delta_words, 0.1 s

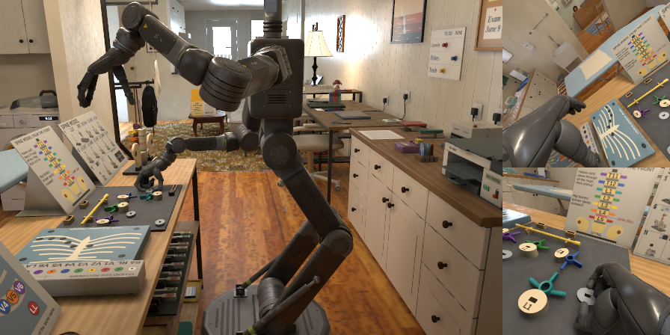R -407 530 1528, 3 89 -46, -100 0 -6, 14, tips 18 25 106, 18 66 108, 6 44 72, -10 40 64, -21 39 58. L -374 123 1094, 1 100 -3, 100 -1 4, 96, tips 15 12 123, 21 -106 124, 4 -106 125, -13 -107 122, -28 -104 102. Base. Camera 1297, 0 27 96, 100 2 0

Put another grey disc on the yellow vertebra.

R left 1 up 11 away 1 cw 1 close 14t500505498i501492497m500500497r500500498l501500498 L right 0 B500500500
